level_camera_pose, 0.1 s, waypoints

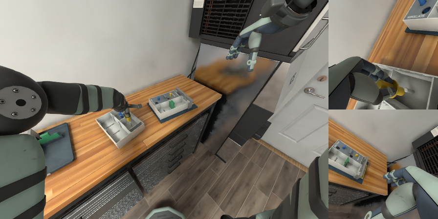R 228 123 344, -1 100 0, -14 0 99, 81, tips 13 -10 103, 18 89 104, 3 90 105, -11 90 102. L -205 442 429, 0 100 -1, 29 0 -96, 7, tips 12 -28 104, 18 -46 105, 3 -49 105, -11 -42 102. Base. Head -8 43. Camera 1579, 0 68 73, 100 0 0
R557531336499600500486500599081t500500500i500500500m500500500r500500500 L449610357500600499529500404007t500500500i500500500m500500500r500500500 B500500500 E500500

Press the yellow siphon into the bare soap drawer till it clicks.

R557531336500600500486500599081 L449612358500600499529500404000t501486495i498508497m501505498
